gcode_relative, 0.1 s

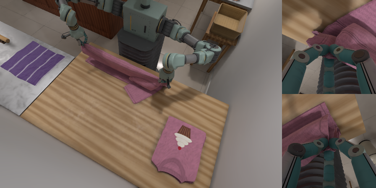R 402 -299 186, -14 0 -99, -86 -49 12, 3, tips 0 -10 147, 6 3 148, -10 5 147. L 406 343 187, -14 0 -99, 86 -50 -12, 2, tips 0 8 147, 6 -4 147, -10 -6 147. Base. Camera 963 391 1003, -43 -15 -89, -45 89 7

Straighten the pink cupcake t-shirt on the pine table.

T1 G91 G1 X6.6 Y-0.1 Z-6.8 A0.1 B0.9 C0.0 S29.0
T2 G91 G1 X6.7 Y-0.3 Z-7.0 A0.2 B0.8 C0.0 S26.2
